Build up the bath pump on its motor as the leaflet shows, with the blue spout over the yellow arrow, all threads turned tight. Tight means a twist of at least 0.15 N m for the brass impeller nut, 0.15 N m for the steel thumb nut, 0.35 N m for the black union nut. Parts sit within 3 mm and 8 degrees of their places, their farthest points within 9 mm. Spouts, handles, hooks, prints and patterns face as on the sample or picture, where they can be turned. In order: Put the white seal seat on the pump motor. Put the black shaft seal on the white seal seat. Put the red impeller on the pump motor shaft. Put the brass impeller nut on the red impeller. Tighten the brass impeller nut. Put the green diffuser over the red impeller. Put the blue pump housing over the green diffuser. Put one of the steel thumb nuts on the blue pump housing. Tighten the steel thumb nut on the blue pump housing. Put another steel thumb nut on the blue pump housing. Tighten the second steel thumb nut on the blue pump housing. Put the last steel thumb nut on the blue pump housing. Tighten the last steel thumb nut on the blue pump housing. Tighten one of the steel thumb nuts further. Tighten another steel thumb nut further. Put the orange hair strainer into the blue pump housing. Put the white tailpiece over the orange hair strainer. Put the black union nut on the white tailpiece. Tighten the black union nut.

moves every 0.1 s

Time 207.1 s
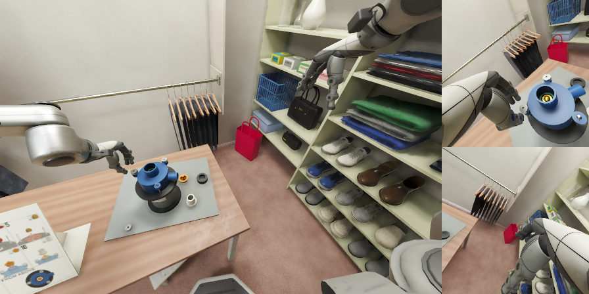C543 R567542351500600500486500599104t509490633i525612635m507613635r489613631e640534296 L414604338508600502517501401028t515471634i525427635m507427635r490456570e359512259

L496492486500481501500r500500502e503494502
L497498488499481501500e505495509
L498500489499480501500e506495513
L497500489500480501500
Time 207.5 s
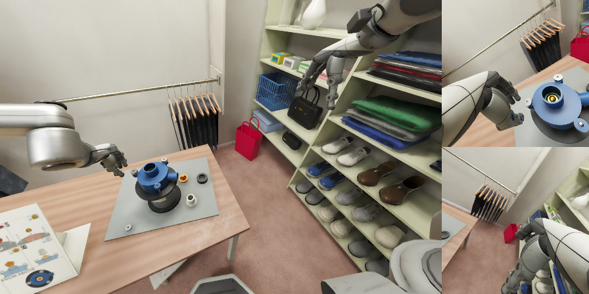C543 R567542351500600500486500599104t509490633i525612635m507613635r489613631e640534296 L413603333507600503543500410028t515471634i525427635m507427635r489456571e360510260

L497499488500480501500
L497499488500480500500
L498500488499480500500
L498500489499480501500
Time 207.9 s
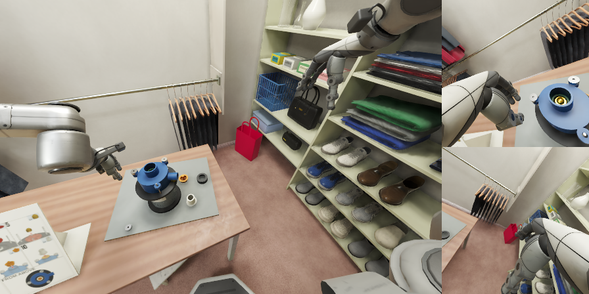C543 R567542351500600500486500599104t509490633i525612635m507613635r489613631e640534297 L411603329506600505567500426028t515471634i525427635m507427635r489456571e362509265

L498500489499480501500
L497500489499481501500
L497500488499481500500e510498516
L497500488499480500500
